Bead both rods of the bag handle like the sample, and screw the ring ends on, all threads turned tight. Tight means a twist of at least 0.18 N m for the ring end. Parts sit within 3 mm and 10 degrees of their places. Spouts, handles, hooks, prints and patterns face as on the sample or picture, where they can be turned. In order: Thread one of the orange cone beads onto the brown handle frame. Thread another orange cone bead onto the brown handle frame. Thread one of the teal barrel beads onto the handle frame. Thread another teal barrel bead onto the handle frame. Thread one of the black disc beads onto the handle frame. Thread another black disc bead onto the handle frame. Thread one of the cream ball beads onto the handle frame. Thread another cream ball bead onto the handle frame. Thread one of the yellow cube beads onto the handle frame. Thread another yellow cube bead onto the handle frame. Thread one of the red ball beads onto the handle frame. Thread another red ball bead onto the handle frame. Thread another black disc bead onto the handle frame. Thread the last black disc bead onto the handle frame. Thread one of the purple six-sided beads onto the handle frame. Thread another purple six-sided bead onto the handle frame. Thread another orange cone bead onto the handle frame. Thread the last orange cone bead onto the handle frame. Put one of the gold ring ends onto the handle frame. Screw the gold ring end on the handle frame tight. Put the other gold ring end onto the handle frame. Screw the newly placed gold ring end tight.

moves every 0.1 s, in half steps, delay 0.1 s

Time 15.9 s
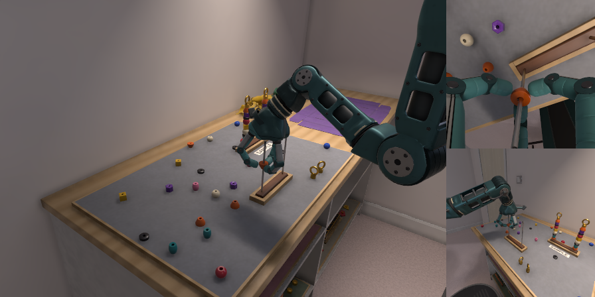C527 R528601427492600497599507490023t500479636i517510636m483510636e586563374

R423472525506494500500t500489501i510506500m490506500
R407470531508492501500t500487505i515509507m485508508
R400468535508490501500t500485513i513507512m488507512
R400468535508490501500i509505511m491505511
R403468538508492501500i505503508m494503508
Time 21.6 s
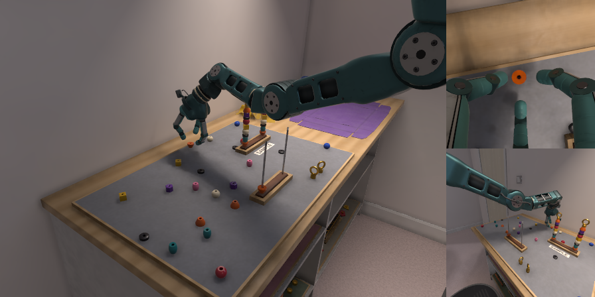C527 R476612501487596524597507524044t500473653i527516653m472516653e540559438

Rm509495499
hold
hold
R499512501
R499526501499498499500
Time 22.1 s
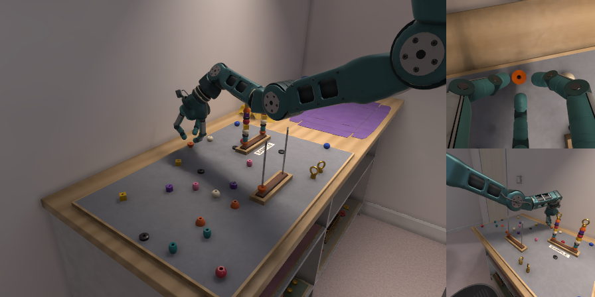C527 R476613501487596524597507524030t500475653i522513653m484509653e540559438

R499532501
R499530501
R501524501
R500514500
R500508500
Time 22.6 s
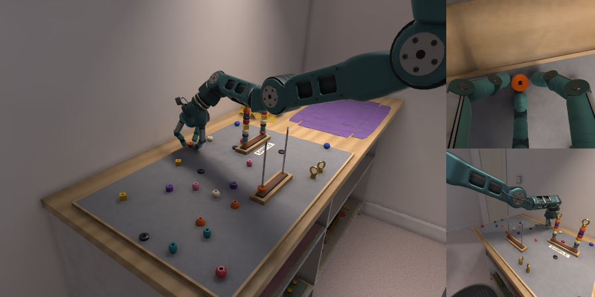C527 R476619501487596523597507525029t500475653i522513653m484509653e539555439

hold
R500504500
Rm500500501
hold
Rt500502500i497498500m503498501
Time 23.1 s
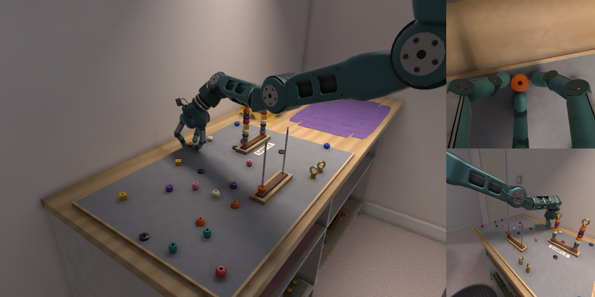C527 R476620501487596523597507525029t500475653i522513653m485509652e539555439

Rm506497501
Rm508495500
Rm508495500
Rm505497499
Rm500500499
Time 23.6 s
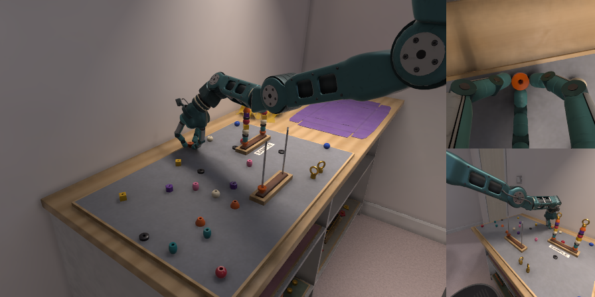C527 R476620501487596523597507525020t500476653i519511653m493504653e539555439

Rm492504500
Rm492505500
Rm495503500
Rm494503501
Rm495503502
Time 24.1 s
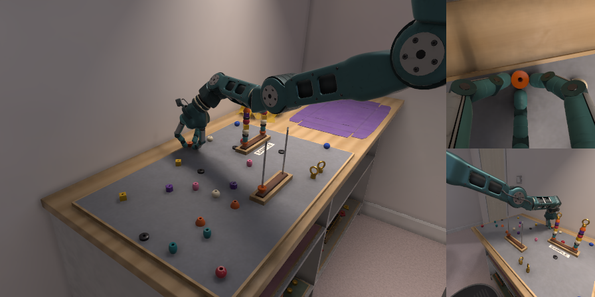C527 R476620501487596524597507525023t500476653i519511653m488507651e539555439

Rm494503503
hold
R501502499m495503504
R507502493m496502504
R516502488m497502504
R522502483m497502503
R525502480m496502502
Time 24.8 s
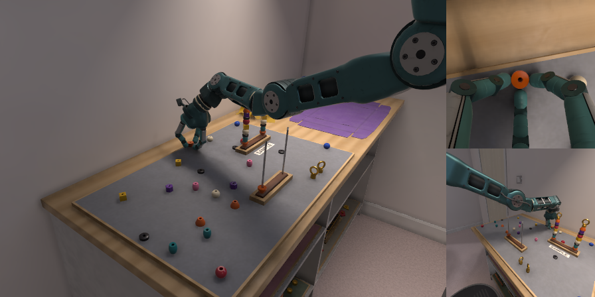C527 R478620500487596524597507525022t500476653i519511653m489507654e542562436

R524504482m495503500
R519506486m494504499
R513504491m492505499
R506502498m492505499
Rm494504501
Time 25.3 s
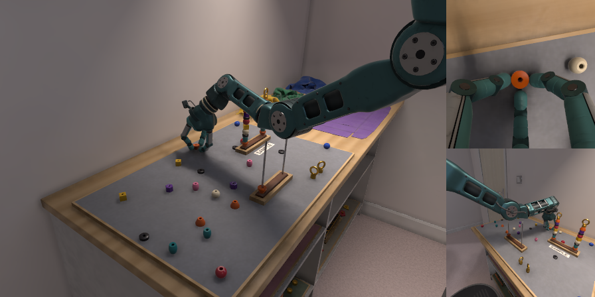C527 R483620496487596524597507525024t500476653i519511653m487508651e545569433

Rm497502503
Rm504498502
Rm508495501
Rm508495500
Rm508495500
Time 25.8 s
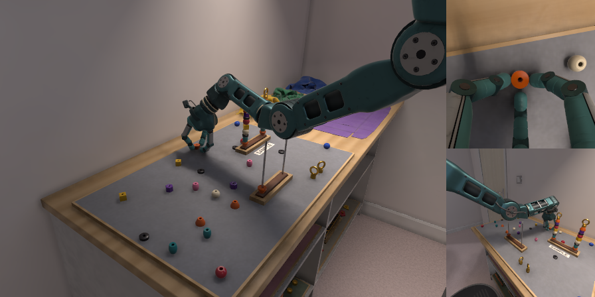C527 R483620496487596523597507525022t500476653i519511653m489507652e545569433

hold
Rm499500501
Rm493504501
hold
Rm491505500
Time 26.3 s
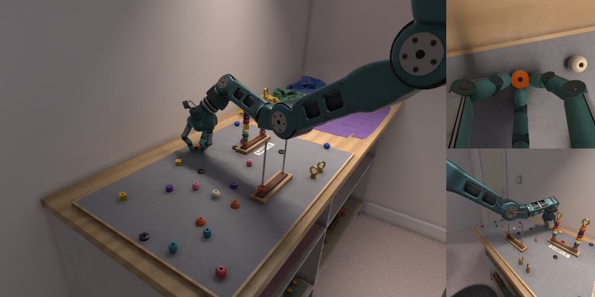C527 R483620496487596523597507525019t500476653i519511653m493504652e545569433

Rm490506500
Rt500486498i514508497m489506490
Rt500487490i511507488m490506485
Rt500493486i507504485
Rt500501486i500500487
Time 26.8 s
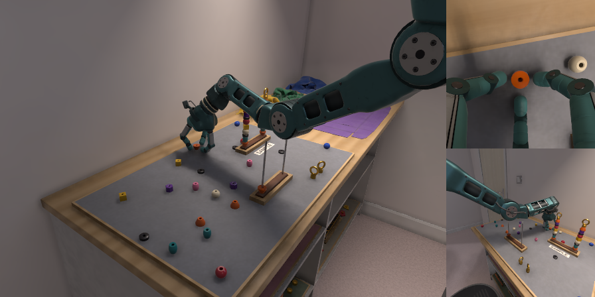C527 R483620496487596523597507525042t500466647i527516646m481511640e545569433

Rt500507492i495497493
Ri498499498
Rt500505499i497498500
Rt500501502i489494495m510494495
Rt500494502i498499500m499500500
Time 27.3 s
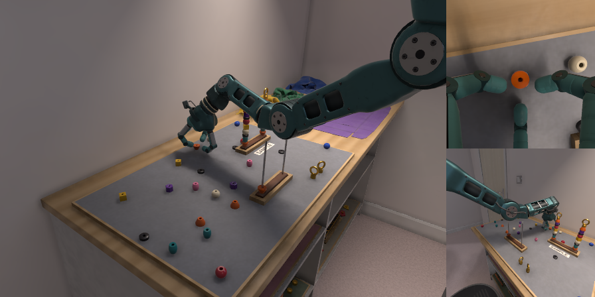C527 R483620496487596523597507525037t500473636i524514637m478513636e545569433

Rt500501499m499500500
Rt500502498m495503502
hold
hold
R499500501500502500500
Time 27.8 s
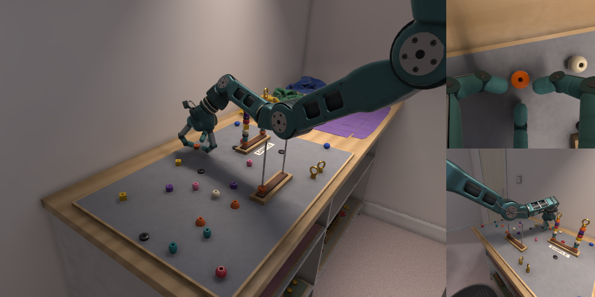C527 R483620496487596523597507525035t500474636i522513636m478513636e545569433

R494500505496510501500
R491500511490518501500
R488502516487522501500
R488502516487522501500
R492506509490514501500
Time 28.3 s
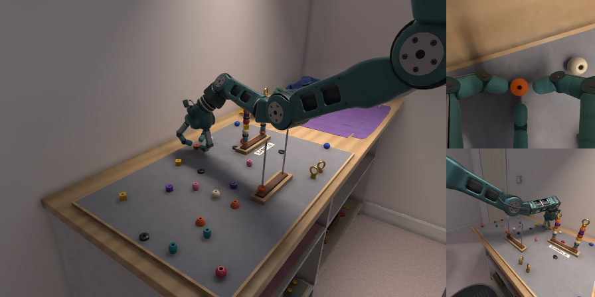C527 R481621499490598517599509510035t500474636i522513636m478513636e542562437

R497508503
R500512500
R500512500
R500508500
R500504500
